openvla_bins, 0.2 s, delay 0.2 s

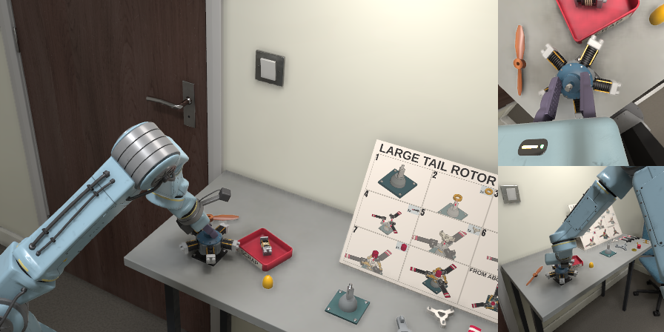R -91 164 1604, 49 57 66, 43 50 -75, 30. Camera 1092, 2 -84 -54

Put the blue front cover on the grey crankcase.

129 128 126 128 128 128 136
